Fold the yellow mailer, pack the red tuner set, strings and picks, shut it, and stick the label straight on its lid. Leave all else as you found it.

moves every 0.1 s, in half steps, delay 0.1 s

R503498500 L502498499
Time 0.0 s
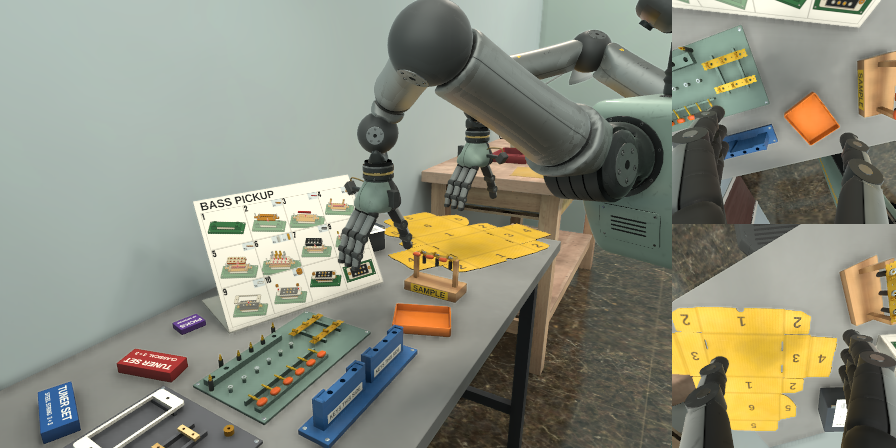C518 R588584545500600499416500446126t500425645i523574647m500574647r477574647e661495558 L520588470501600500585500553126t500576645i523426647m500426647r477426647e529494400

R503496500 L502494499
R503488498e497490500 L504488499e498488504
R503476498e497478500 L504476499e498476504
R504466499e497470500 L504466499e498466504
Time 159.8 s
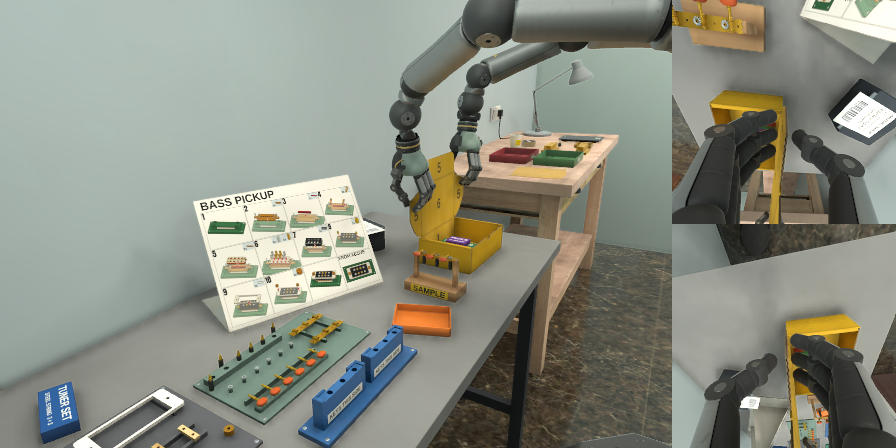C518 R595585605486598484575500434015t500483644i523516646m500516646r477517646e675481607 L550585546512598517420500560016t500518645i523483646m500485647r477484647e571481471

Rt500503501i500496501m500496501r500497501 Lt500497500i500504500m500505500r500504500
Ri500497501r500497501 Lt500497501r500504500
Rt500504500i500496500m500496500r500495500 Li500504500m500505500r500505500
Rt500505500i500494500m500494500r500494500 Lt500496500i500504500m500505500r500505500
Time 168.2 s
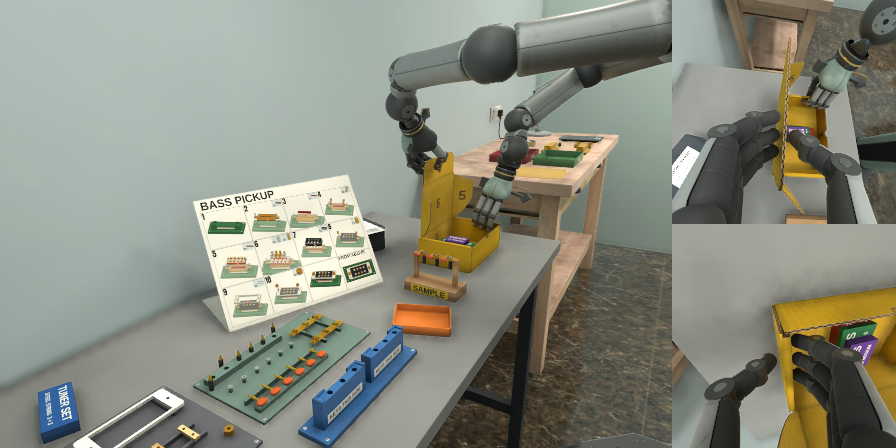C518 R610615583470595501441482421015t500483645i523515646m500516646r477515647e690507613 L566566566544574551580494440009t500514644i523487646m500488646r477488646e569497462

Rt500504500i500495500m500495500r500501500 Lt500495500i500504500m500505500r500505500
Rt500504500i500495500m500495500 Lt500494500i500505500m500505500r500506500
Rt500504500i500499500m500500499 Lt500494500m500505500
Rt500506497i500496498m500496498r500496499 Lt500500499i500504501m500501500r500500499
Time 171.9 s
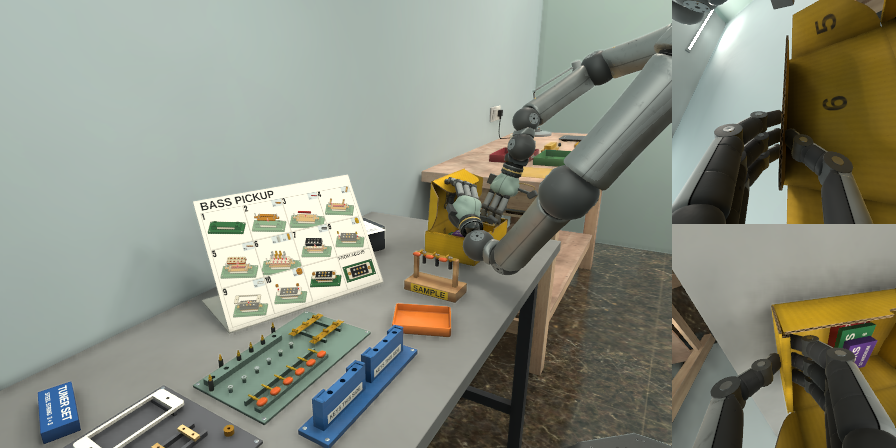C518 R619615593470595502437482424004t500489644i523510646m500511646r477512646e700506616 L583583572495458591457583536000t500508644i523491646m500493647r477494646e604557455

hold
hold
L502494496490498490500
L504486495478498476500t500487493i500511495m500510495r500507497
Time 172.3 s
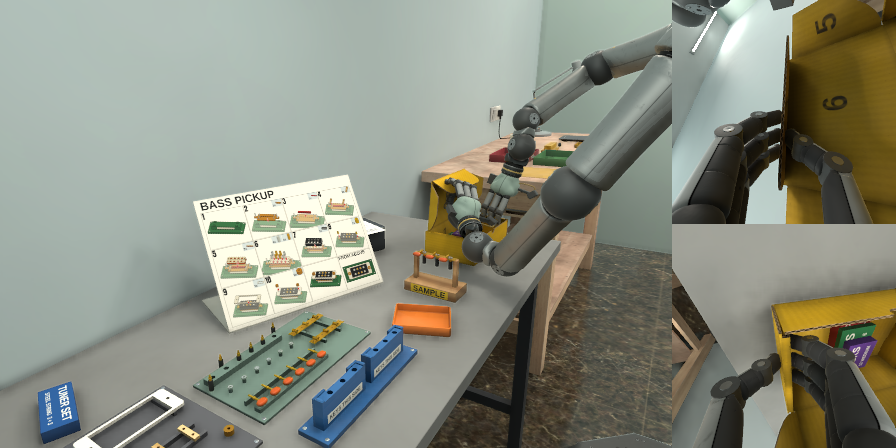C518 R619615593470596502437482424004t500489644i523510646m500511646r477512646e700506616 L583582572495458591457583536000t500508644i523491646m500493647r477494646e606558457

L504480492467498464500t500495498i500504499m500504499r500502499
Rt500516492i500488495r500493498 L507478490461500456500t500501500i500499500m500499500r500499500
Rt500508497i500494498m500495498r500496499 L509474491460500450500
Rt500500499i500500501m500500501r500500499 L504472495457500447500t500499500i500501500m500501500r500501500e440428447
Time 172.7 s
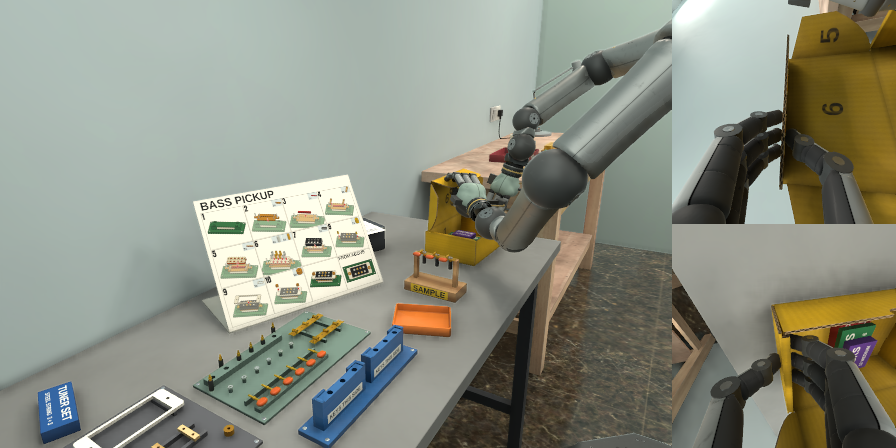C518 R619615593470596502437482424004t500489644i523510646m500511646r477512646e700506616 L584579571486485598484598513000t500509645i523490647m500491647r477492647e591547441

Rt500499500i500501500m500501500r500501500 L500470497456502448500t500499500i500501500m500501500e443424462
R502498499 L498470497457502450500i500501500r500502499e451424473
Rt500500499i500501499m500501499r500501500 L497472490467500460500t500503499i500496500m500497499r500499499e463436480
Rt500499500i500502500m500502500r500502500 L497472478477500475500t500505499m500496499r500496498
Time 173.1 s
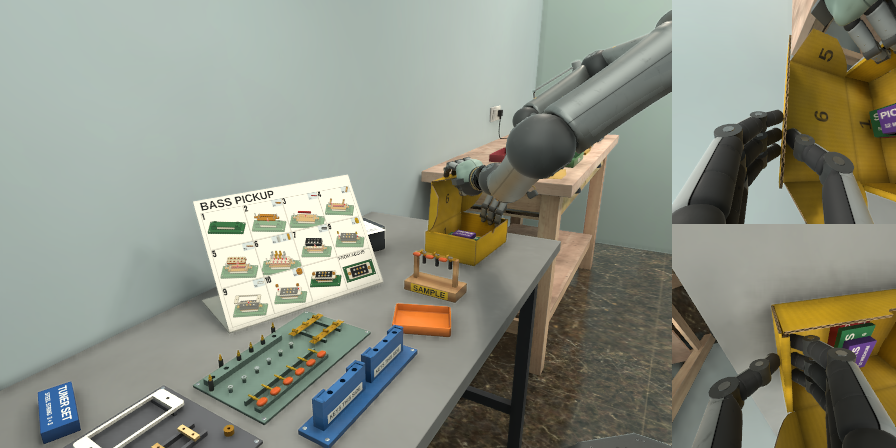C518 R619615593470596502437482424008t500487644i523512647m500513647r477514646e700506616 L584573570487521597522596482001t500510645i523490647m500491647r477491648e579532431

R504498499t500494500i500506500m500506500r500506500 L499474457487500485500t500503499i500497500m500498499r500497499
R504494499t500489501i500511500m500510500r500510500 L498472435494500492500
R503492498t500489501 L491478425495502493500t500503500i500497500m500498500r500497500
R503488498t500495501i500503500m500502500r500502501 L480486428495502493500
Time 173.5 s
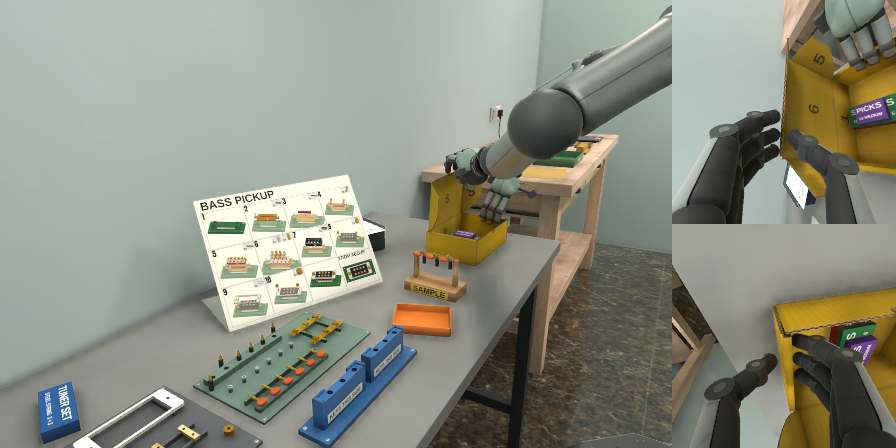C518 R619614593471596502437482424020t500481644i523519647m500519647r477520646e700505617 L583569559489531594532591474007t500513644i523487647m500488647r477489646e576523421

R505466497500498500500t500498500i500501500m500501500r500500501e502478506 L460494433494500492500t500505500i500495499m500496500r500495500e500456446
R510434493t500499500r500500501e510460510 L437502439490500490500t500507501i500493500m500493500r500493501
R537426508496504501500t500495500i500504500m500504500r500504500 L425506450488500487500t500510500i500491500m500490500r500490500
R578438530487510499500t500492500i500508500m500508500r500508500 L428508461487500482500t500511500i500489500m500489500r500489500
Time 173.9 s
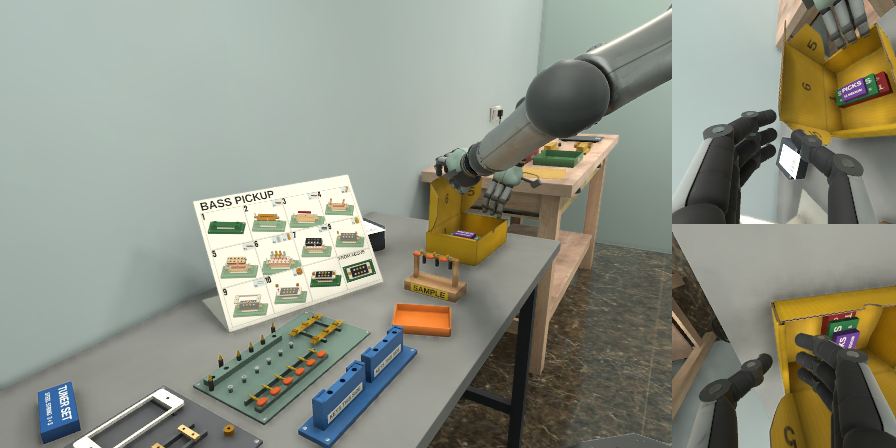C518 R621604593470595501438482424027t500477645i523521647m500522647r477522647e702501618 L572568545492537592539587468018t500518645i523481646m500483646r477483647e576513408

R593454564478520496500m500507500r500506499 L444510481482502481500t500511500i500490500m500489500r500490500
R576466596468532493500 L464512501477504482500i500494500m500493500r500493500
R535468610459546490500 L472516515470508479500
R487460605451556490500e484488502 L471524518463512475500
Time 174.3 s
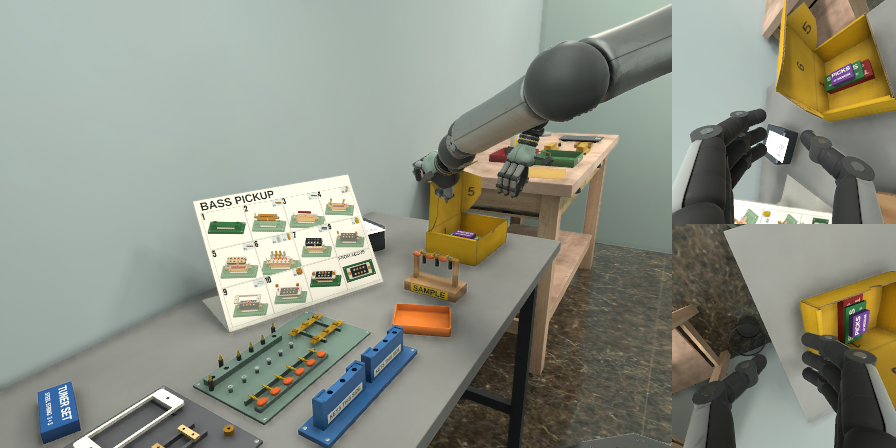C518 R638595609473596489424472442041t500470645i523529647m500529647r477529646e724494621 L561572542500551586549575456040t500529645i523471647m500472647r477472647e574507408

R452456588449560490500e443490499 L467526519456514473500
R441458565452562488500e423502496 L470526517453516472500
R437464535455560488500 L478522513455518475500
R436470514456560487500 L484520512458516479500
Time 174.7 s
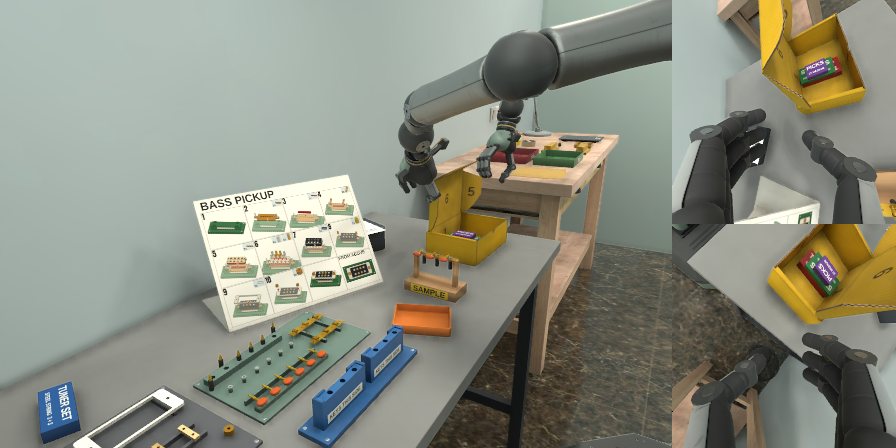C518 R627586626471590467406467494042t500470645i523529647m500529647r477529646e715493621 L554578546522573565555545430042t500530645i523471647m500471647r477471646e568502428

R442474502465550488500 L490514510467512484500
R457482494474538491500 L493508507477508489500
R473488493485524496500 L497504502487504495500
L500500497494502499500
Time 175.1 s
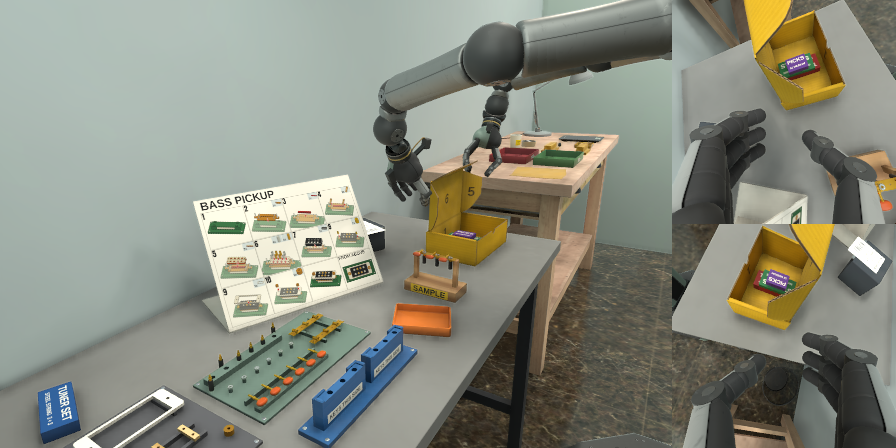C518 R615582627464583456408478533042t500470645i523529647m500529647r477529646e703496619 L552582548536582545553522418042t500530645i523471647m500471647r477471646e567497452

hold
L502500496500500500500
R500498497500500500500
R502500499
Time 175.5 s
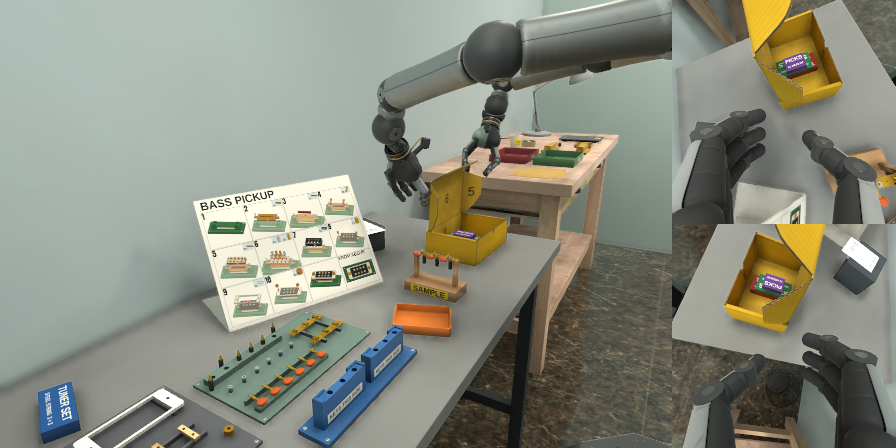C518 R614582626464582456409478535042t500470645i523529647m500529647r477529646e702497619 L552582547536582544552521418042t500530645i523471647m500471647r477471646e567496455

hold
hold
R497496490t500499500i500501500m500501500r500501500 L507498503t500501500m500499500r500499500
R493496483 L513498508
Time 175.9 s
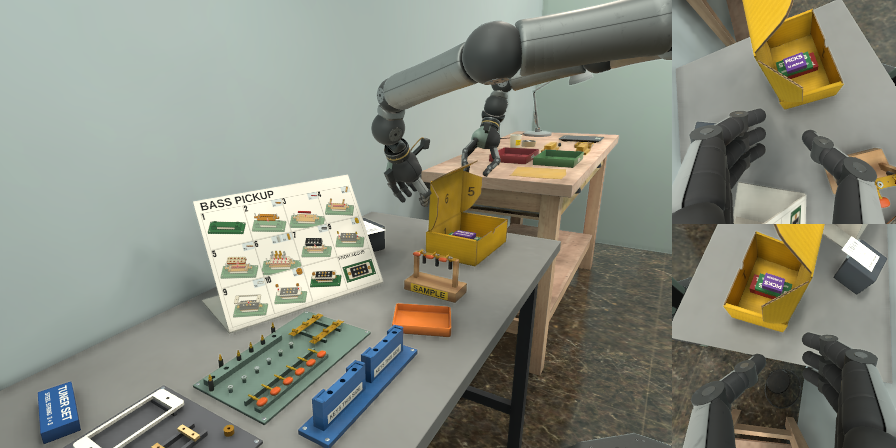C518 R614582626464582456409479535042t500470645i523529647m500529647r477529646e702497619 L552582548536582544552521418042t500530645i523471647m500471647r477471646e567496455

R485498476500502500500 L520498518499498498500
R478498469 L526498526
R474498464499502498500 L530498532
R474498460499504498500 L533496533499496498500
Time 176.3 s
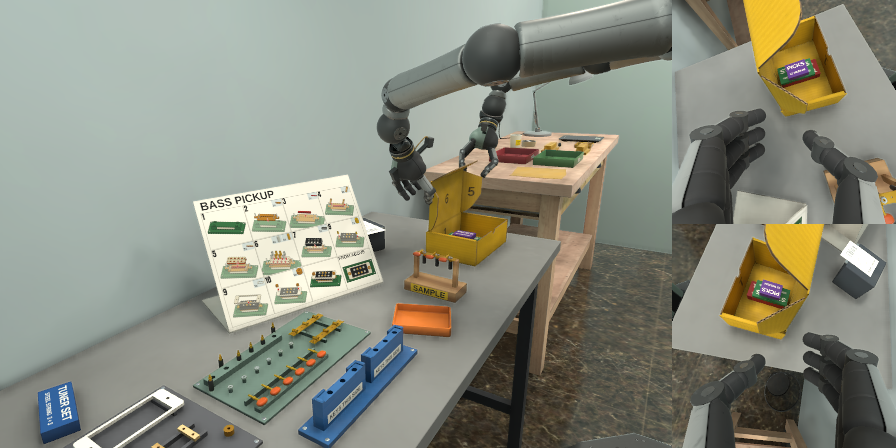C518 R610582621464582456409479536043t500469645i523530647m500530647r477530646e702498618 L556582553536582544553520418043t500531645i523471647m500470647r477471646e568497458

R473498458498506497500 L533498533498494497500
R474500460498506497500 L532500531498494497500
R474500460496506498500 L535500532498494497500e510504527
R477504457e481506494 L537504530e508504529
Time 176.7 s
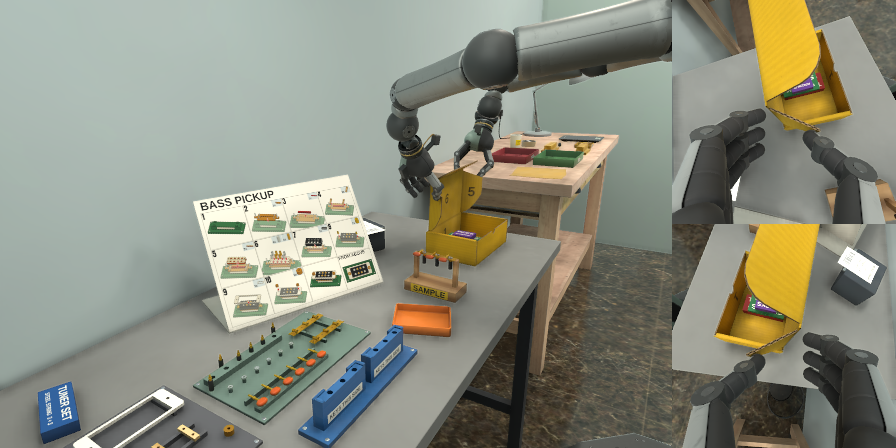C518 R604582613464582456410482540043t500469645i523530647m500530647r477530646e699500617 L563582561536582544557518420043t500531645i523471647m500470647r477470646e569499463

R487510460501498502500 L536510519501502502500
R498518462506490505500 L536518509506510505500
R512526465510480510500 L535526494511520512500
R522530465512470516500 L537530483513528515500
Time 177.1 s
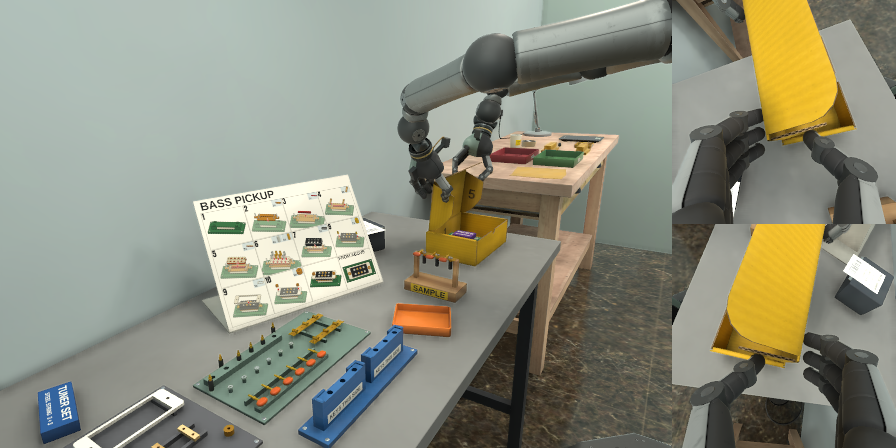C518 R602585605464582456409479536043t500469645i523530647m500530647r477530646e698502617 L570585564536582544553521418044t500531645i523471647m500470647r477470646e570500465

R524532468515466521500t500499500 L536534479516534518500
R525532470517464520500 L533534481517536520500
R525532473514470517500 L530534481513532518500
R525532473511476512500t500498500i500502500m500502500r500502500 L529534479510524515500t500501500i500497500m500498500r500497500
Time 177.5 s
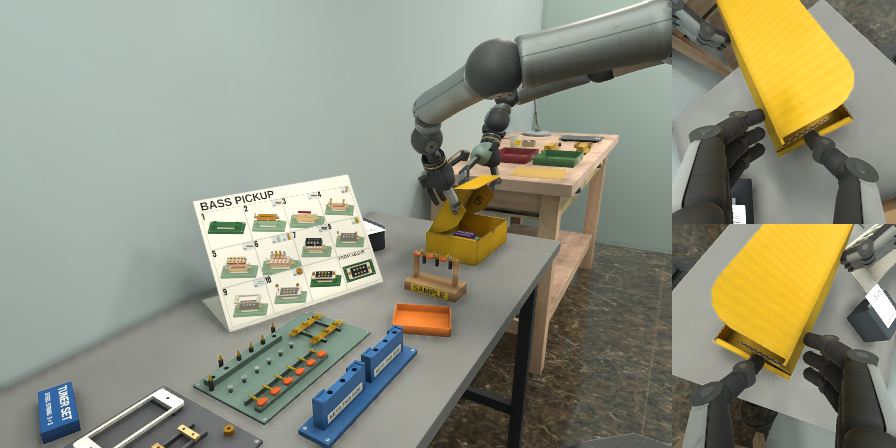C518 R607592598463582456407464509045t500467645i523530647m500530647r477530646e703504618 L578591560536582544527536411045t500533645i523471646m500470647r477470646e569503460

R526532474505486507500t500497500i500504500m500503500r500503500 L529534479506512508500t500502500i500495501m500497500
R527532476i500504500 L529536479i500494501m500497500r500497500
R523530481i500504500 L523530481500502500500i500495501e502512496
R518526484 L516526481
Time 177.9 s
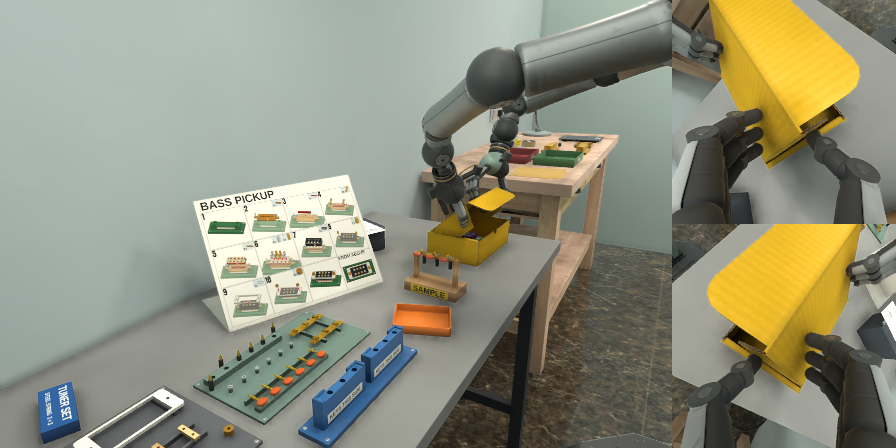C518 R613599594464582455409459500049t500465645i523533646m500532647r477532646e708507618 L583599556536582544518540410049t500535645i523467647m500468647r477468646e569506456

R511514492i500500501 L509514489i500501500
Ri500499500
hold
Ri500499500
Ri500499500
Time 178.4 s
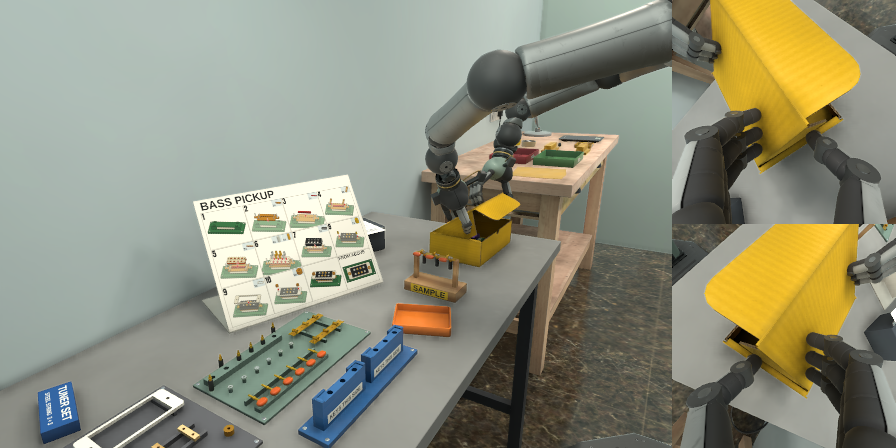C518 R614602592464582455409459500050t500465645i523534647m500533647r477532646e709509618 L585602554537582544518540410050t500535645i523466647m500467647r477467646e569508455

hold
R496492505505494507500t500495500i500503500m500504500r500504500 Lt500502500i500500499m500498500r500498500
R487478519510484517500t500490500i500508500m500508500r500508500 L500496497
R477468533514470530500t500489500i500511500m500511500r500511500 Lt500503500
R470468541518460539500t500489500i500512500m500512500r500512500e490480503 Lt500502500
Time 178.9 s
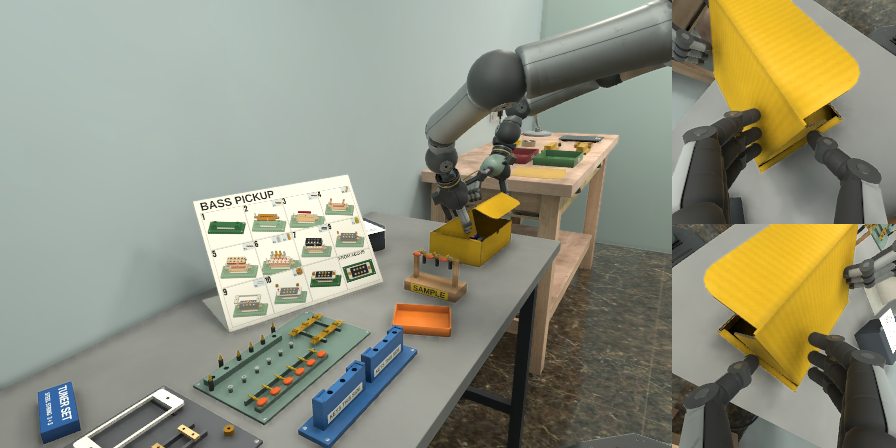C518 R612599595460580456413452491059t500460645i523538647m500537647r477537646e710508618 L585601554536582544518540410052t500536645i523465646m500466647r477466646e569507455

R468476535520454545500t500489500i500511500m500512500r500512500 Lt500501500i500501500
R470488524521450546500t500489500i500511500m500512500r500512500 Lt500499500i500501501
R470496514522448548500 Lt500499500
R469500505524446551500 Li500502501
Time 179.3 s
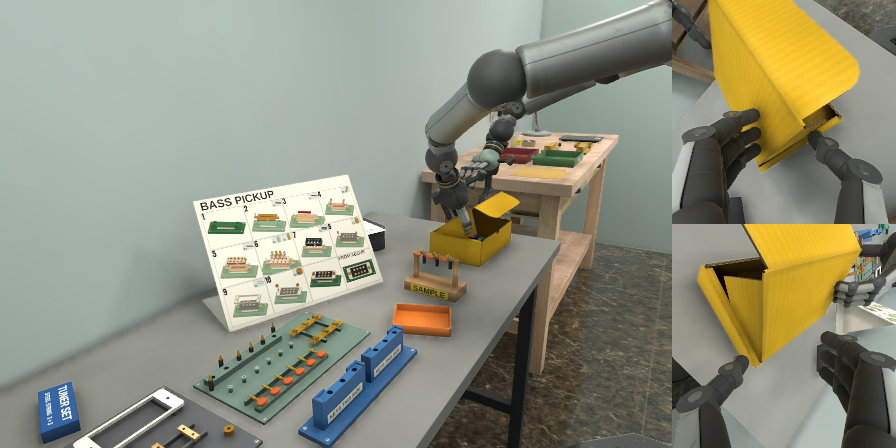C518 R605595602451572451443431455085t500448645i523551647m500551647r477551647e708505618 L585601554536582544518540410053t500537645i523464646m500466647r477466646e569507455

R460512489525444556500
R445530468525442556500
R449540460521454544500 Li500502500
R473538465513476525500
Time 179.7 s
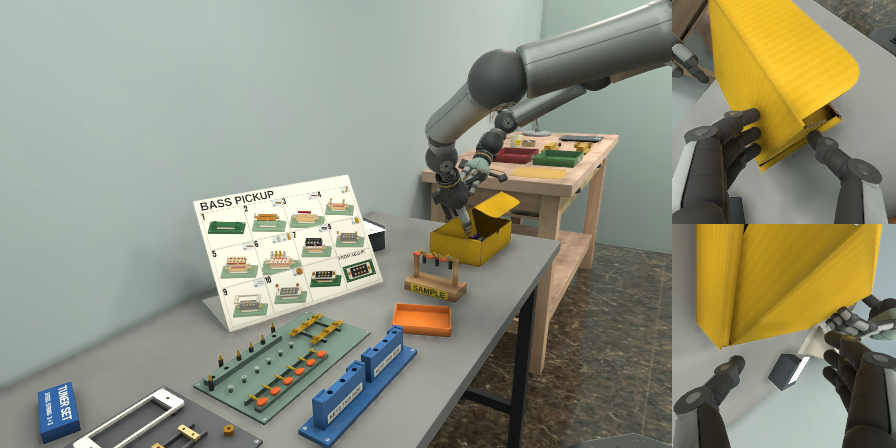C518 R595599599447560440498429430091t500445645i523554647m500554647r477554646e698510615 L585601554536582544518540410053t500536645i523465647m500466647r477466646e569507455

R501528477505492511500 Li500502500
R516516484
R516508488 L503484493t500497500i500501499m500503500r500503500
L500460483t500495499i500503499r500502500
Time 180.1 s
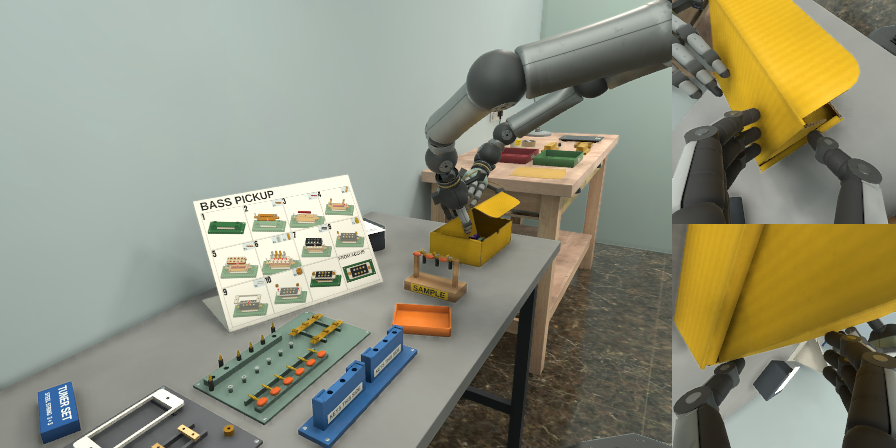C518 R594605594446558439509432427091t500445645i523554647m500554647r477554646e694515612 L585601554537582544518540410053t500536645i523465647m500466647r477466646e569507455

R504502495 L500444480499514506500t500493499i500504499m500503500r500503500
L510444486494534512500t500493499i500504500m500504500r500504500
L520448498490554520500t500499500i500502500m500503500r500503500
L527454503487576527500t500500501m500501500r500501500e516420609
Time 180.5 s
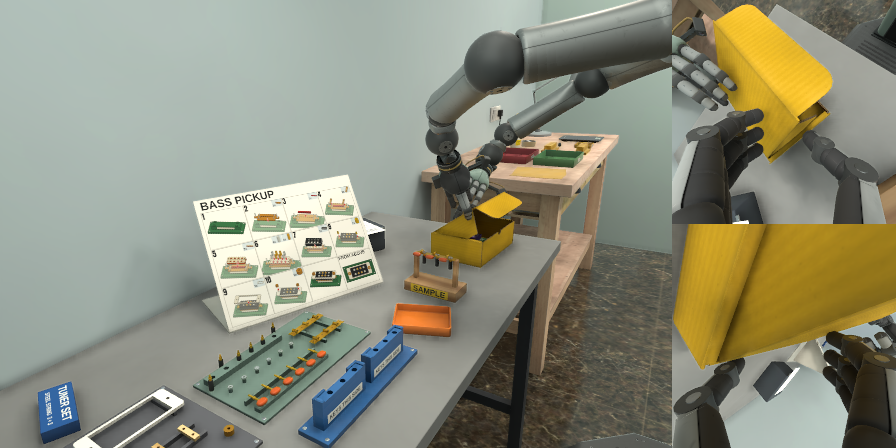C518 R595605594446558439508432427091t500445645i523555646m500554647r477554646e695515612 L586590551538586535500538408043t500530644i523469646m500470647r477469646e567500454

Ri500498500 L531460505488590528500t500495500i500503500m500503500r500503500e534412623
L532464507489596530500t500500501i500501500m500501500r500501500
L534474503494590526500t500497500i500504500m500504500r500504500
Ri500496500 L536482502500580517500t500498500i500501500m500502500r500501500
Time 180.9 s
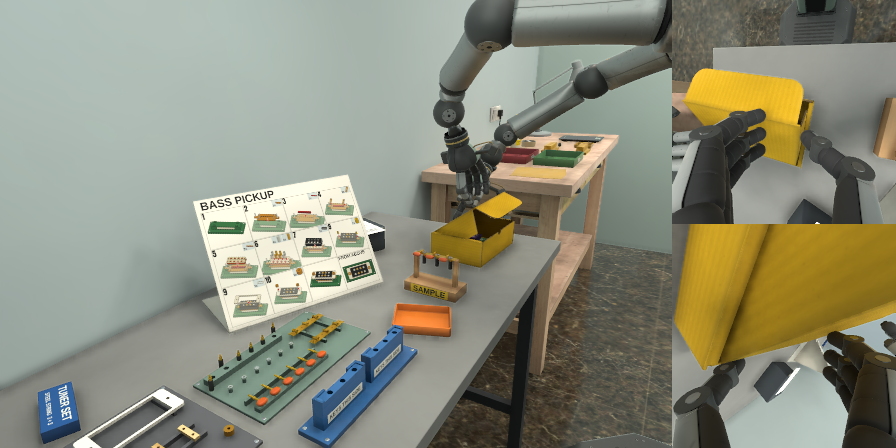C518 R595605594446558439508431428091t500445645i523556646m500554647r477554646e695515612 L592583552532595504435525428039t500529645i523471646m500472647r477471646e573483476

L544494503508572511500t500492498i500504499m500504499r500504499
Ri500496501 L556506509520568510500t500499500i500502500m500501500r500501500
Ri500496501 L569516517533566511500t500498500i500504500m500503500r500504500
L582520525544564513500t500500501i500503501e498496497
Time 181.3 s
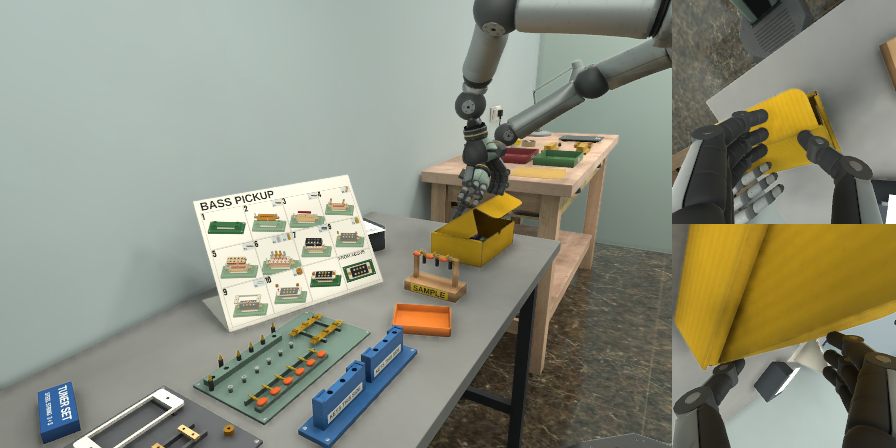C518 R595605594446558439508431428091t500445645i523556646m500554647r477554646e695515612 L602583553522597499406521475033t500525644i523474646m500475646r477474646e580475487

Ri500495501 L587522529549560514500t500496499i500501500r500501500e498502497
L584522528549556514500t500500501
L568520523543544511500t500499500i500501500r500501500
L549514517533530508500t500494498i500504499m500503499r500504499
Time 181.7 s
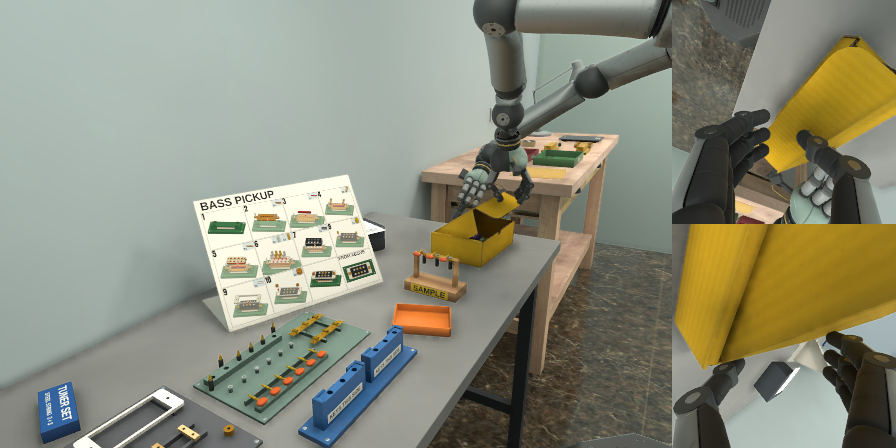C518 R595605594446558439508431428091t500445645i523555647m500554647r477554646e695515612 L620588561517595525404511525030t500524645i523475646m500477646r477476646e579476487

Ri500495500 L527508507518516504500t500500501i500499500m500499500r500499500
L511502502508506501500t500501500i500501500m500500501r500500501
Lt500503501m500499501r500499501
hold
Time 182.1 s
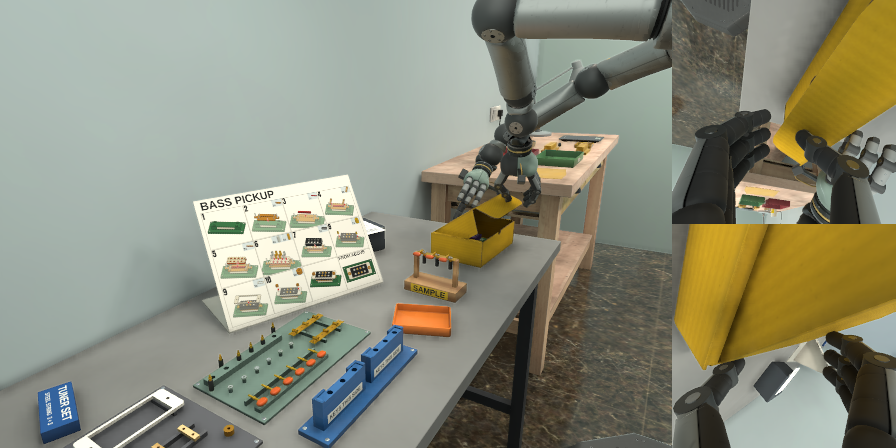C518 R595605594446558439508431428091t500445645i523555646m500554647r477554646e695515612 L625589563517592534407504536029t500523645i523477646m500477647r477476647e579479487

Ri500494501 Lr500501500
hold
hold
hold
L498500497
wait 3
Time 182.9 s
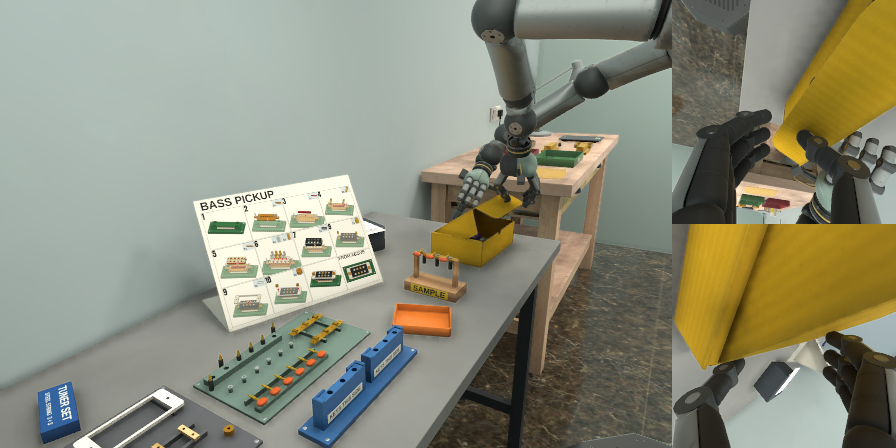C518 R595605594446558439508431428091t500445645i523555647m500554647r477554646e695515612 L625590563517592534407504536030t500524645i523477646m500477647r477477647e579479486

Ri500494501 L508504501503502505500
L513510505507504510500
R502500496 L515516507512504513500
Ri500494500 L512522506514502517500t500501500
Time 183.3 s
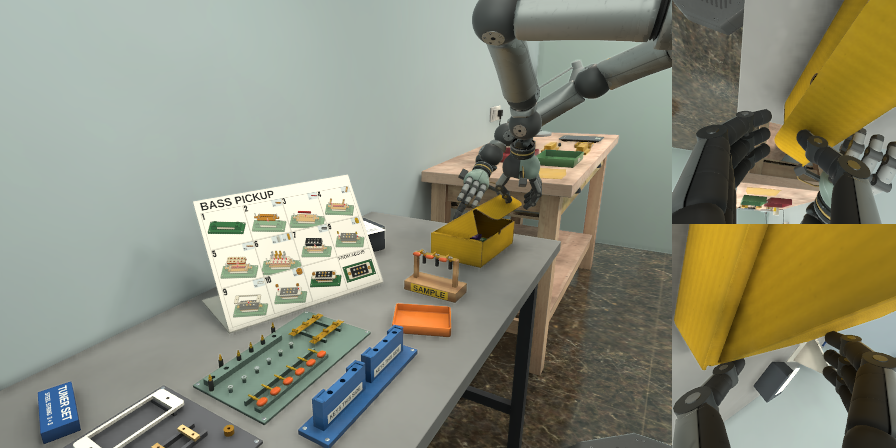C518 R595605594446558439508431428092t500445645i523554647m500554647r477554646e695515612 L627591564514592537407499537030t500524645i523477646m500477647r477477647e580479488

R503500498502502499500 L505528504518500522500
R503498498 L497532502523500525500
R505498497 L494534502524500527500
R504498495i500498500 L492532503524500527500t500502501e502560499
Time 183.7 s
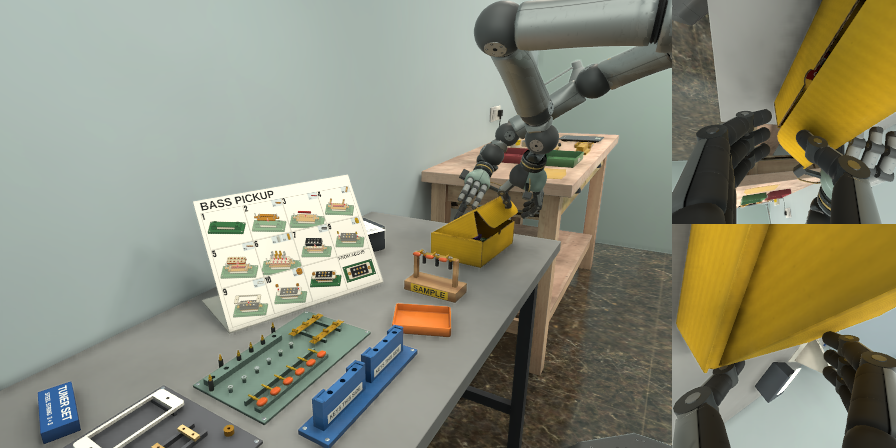C518 R596605593446559440507432427092t500445645i523551647m500554647r477554646e696515612 L627597566499586551410477536029t500523644i523477646m500477647r477477647e582485491

Ri500502500 L490532507524500527500t500503501e497580485
R503498493500502500500i500504500 L486530508524500527500e495578479
R504498492501502502500i500505500 L486526508522500524500e501564484
R505498494503500505500 L489524505518500519500t500504502e505544494
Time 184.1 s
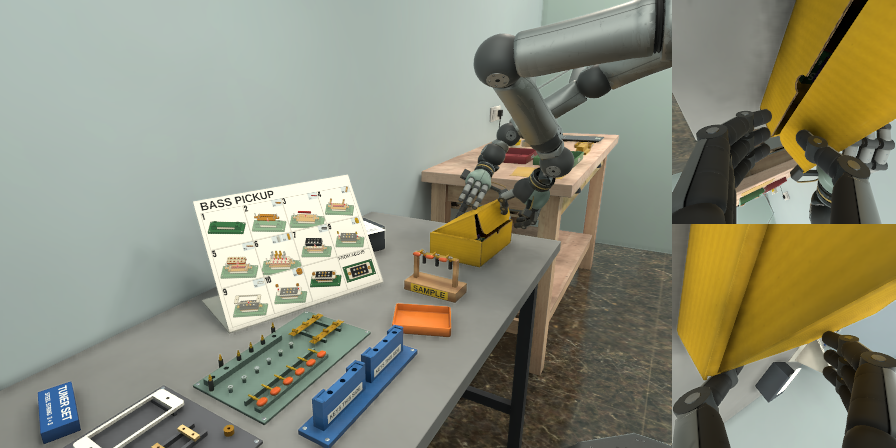C518 R596605593445559440506432427093t500444645i523552647m500554647r477554646e697515613 L625604568483574565417454531029t500523644i523477646m500477647r477477647e582499490

R507500493508500511500 L497522500510500510500e505536494
R509502491514500517500 L502518496503500505500t500505502e504526495
R507504490516500518500 L504516495e505522497
R507504490514500517500 L505514494t500505501e503520493
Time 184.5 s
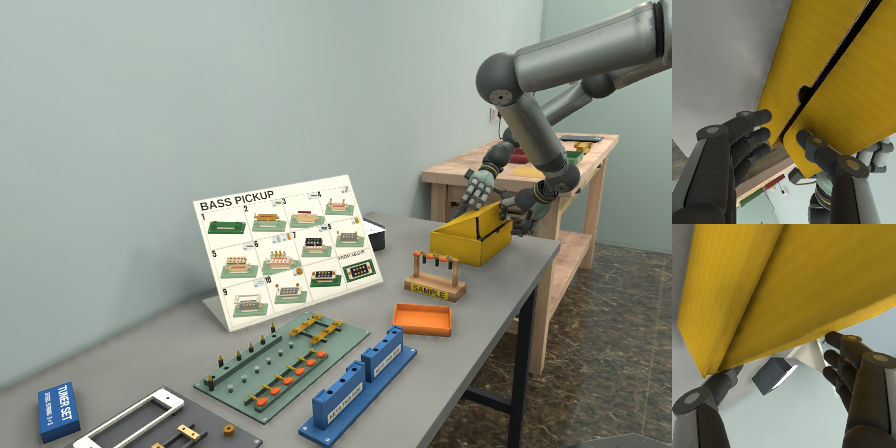C518 R597605593440557445513438422093t500443645i523554647m500554647r477554646e701515614 L625609568477569569420446528029t500523645i523477646m500477647r477477647e583508488

R507506490513500511500 L504510495e500520490
R506506491510500507500 L499508496e499514491
R504504492506498505500 Le498508494
Re494498499 L497500500t500505501
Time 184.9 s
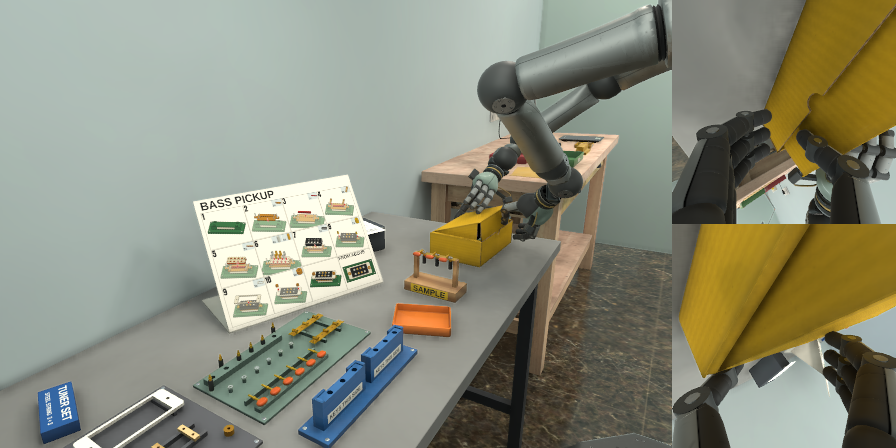C518 R597606592435556449517445418093t500444645i523554647m500554647r477554646e706516615 L626611567477569569420446527030t500524645i523477646m500477647r477477647e583512487

Ri500501500
hold
L499496498499498498500t500507501i500499501m500499500r500499500
R501502494506498505500 L496488483487496495500t500507500e483522458
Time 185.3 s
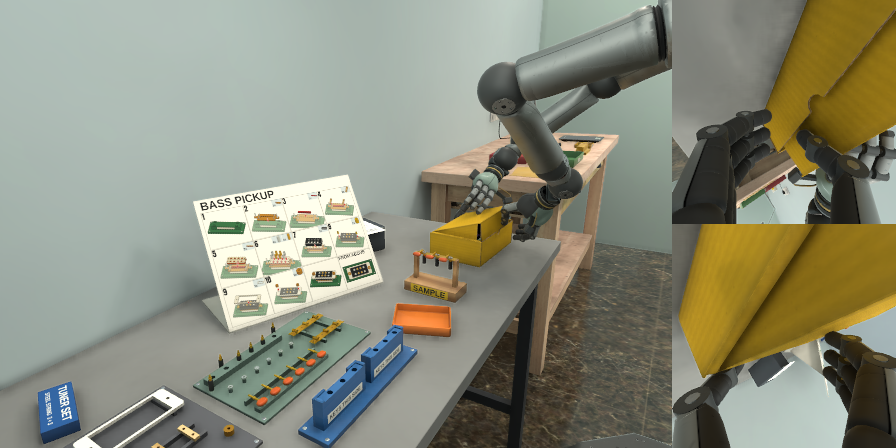C518 R597606592435556449518446418092t500444645i523554647m500554647r477554646e706516615 L626611567477569569420446527030t500524645i523477646m500477647r477477647e583512486

R499504496510498510500 L488476467475492489500t500507500
R498506497511498512500 L479470456468490486500
R499504496511498512500i500499500 L464462450462490485500t500499500e486486483
R502504496510498510500i500498500 L449456443457488484500t500496500e483454504
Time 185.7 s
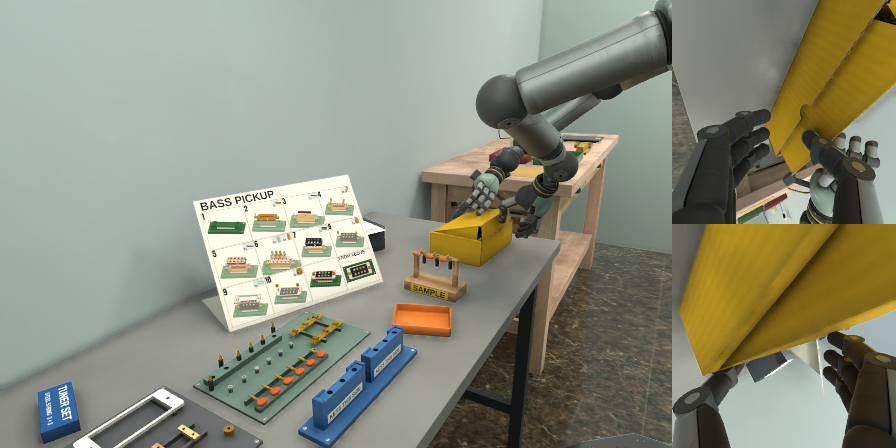C518 R597607592432554451522451415092t500444645i523557646m500554647r477554646e707517615 L623607559480582553415459532037t500530645i523476647m500476647r477476647e580518476

R502506496510500510500i500497500 L436452435458486486500e476436497
R502506496513500511500i500497501 L427454422463488487500e468428476
R504504495513500511500i500495501 L413456427474492494500
R503504493510500510500i500494501 L397468448489498508500
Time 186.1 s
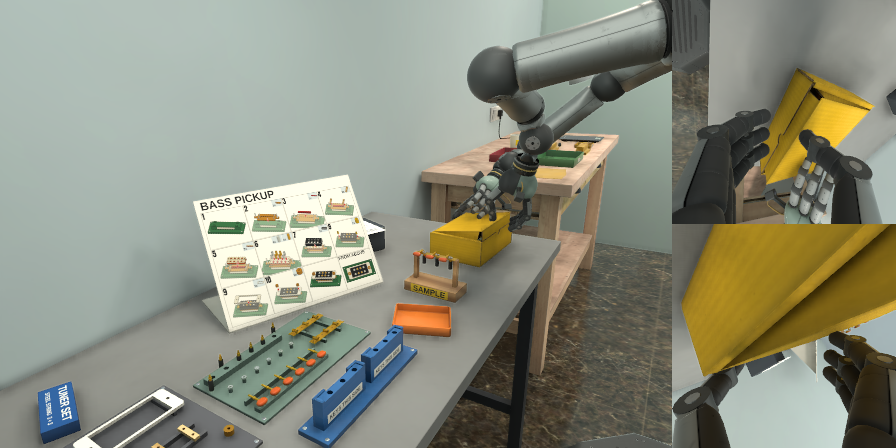C518 R597607592428552454526459412092t500444645i523558646m500554647r477554646e708518615 L609598545485595528409476534033t500526645i523476647m500476647r477476647e574505473

R503504493510500510500i500494501 L386478468501506522500t500499500i500501500m500501500r500501500
R502504496510502510500i500494501 L385484477508510531500t500495499i500503499m500503499r500503499
R500504497509502509500 L388484477512512538500t500498500i500502500m500502500r500502500
R500504497509500509500i500494501 L387486475517516544500t500497499i500502499m500502499
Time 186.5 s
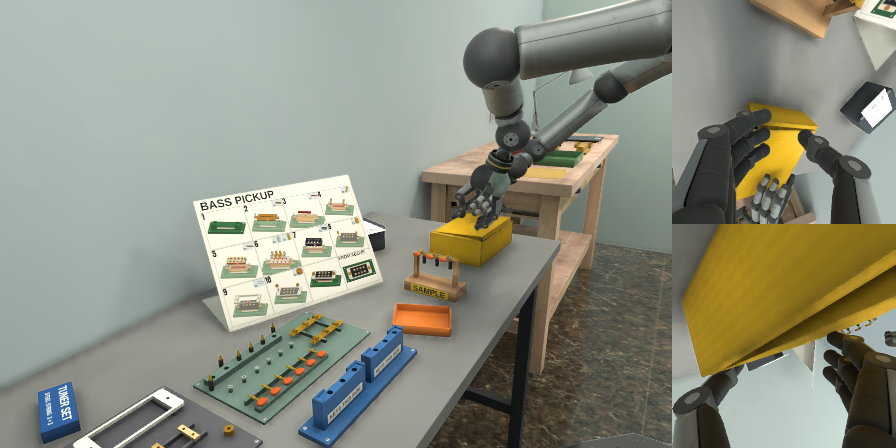C518 R598608591424549457528466410092t500444645i523556646m500554647r477554646e711519614 L584594538470591530417460538030t500524645i523478647m500477647r477477646e569499460

R500502497509500509500 L394490480518516546500t500499500i500500501m500501500e487490423
R500502497507500507500i500494501 L415494492519514540500t500501500i500499500e496504432
R502502499507500507500i500494501 L429496504518512536500t500501500i500499500e496510444
R502504499506502505500 L433502509516512533500
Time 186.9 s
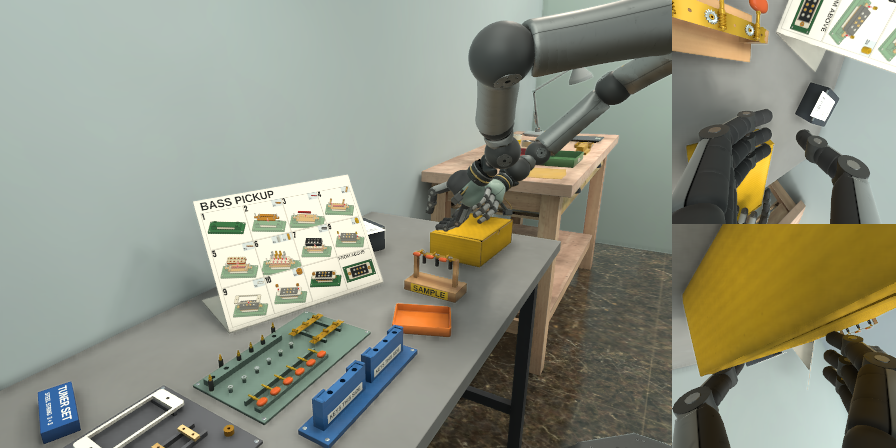C518 R598608591422547459530471409092t500444645i523555646m500554647r477554646e712521614 L563592536449573545438432539028t500523645i523478647m500478646r477478647e566497444

R502504499506502505500i500494501 L433508526518512532500
R500504500507500507500 L431512544522512534500
R500504500506500505500 L432522556522514531500e510538559
R500506500506502505500 L433540560520514528500e521580546
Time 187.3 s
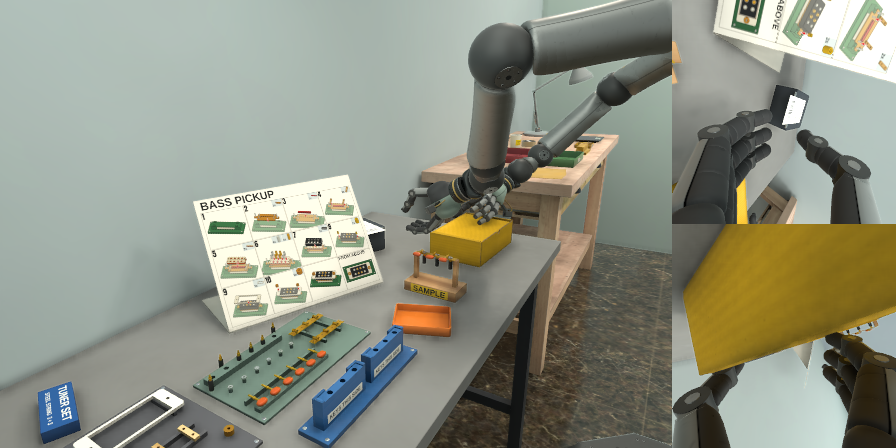C518 R598608591420545461531476408092t500444645i523555646m500554647r477554646e713521614 L547594542437552558460415533028t500524645i523478647m500478646r477478647e566498446

R500508500506502505500 L444556555519510523500e533604543
L460560548514508517500e540606535
R500508497506500501500i500492501 L478546535510506510500e536582523
L493524517
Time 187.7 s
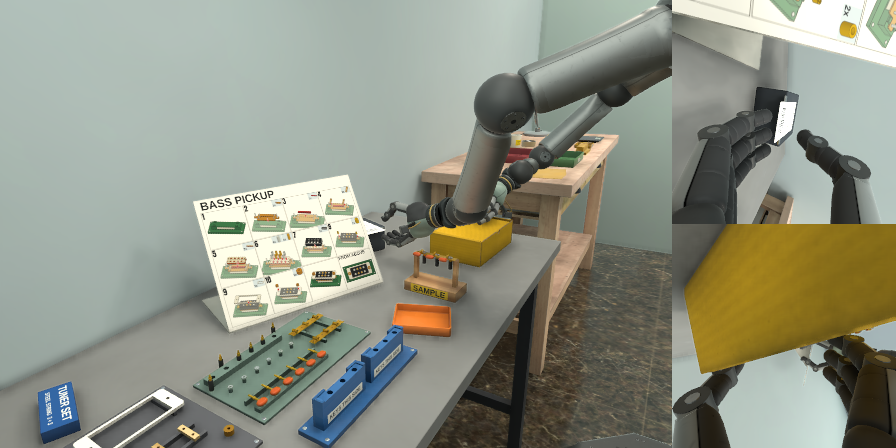C518 R598608591419544461532477408092t500444645i523556646m500554647r477554646e713522613 L535605553435536567475407526028t500524645i523478647m500478646r477478647e572517454

hold
R502508499506502501500i500491502
hold
hold
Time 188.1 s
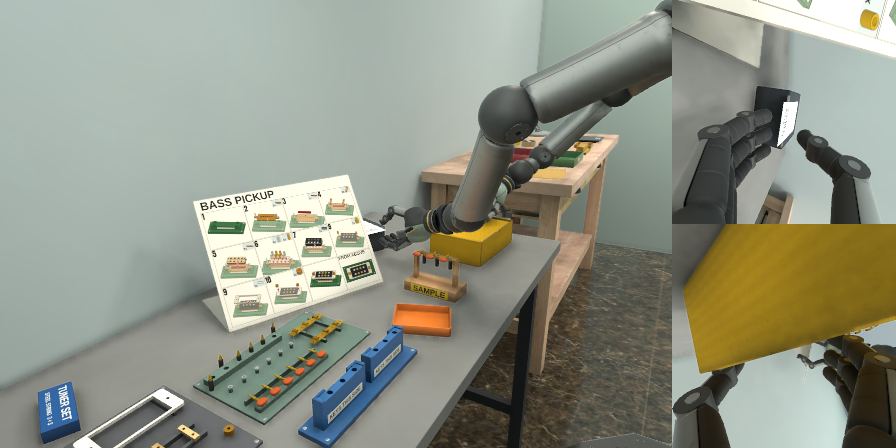C518 R598608591419544461532477408092t500444645i523556646m500554647r477554646e713522613 L535607555435534568476406525028t500524645i523478647m500478646r477478647e575522456

hold
Ri500491501 L501500502
hold
Ri500490501
hold
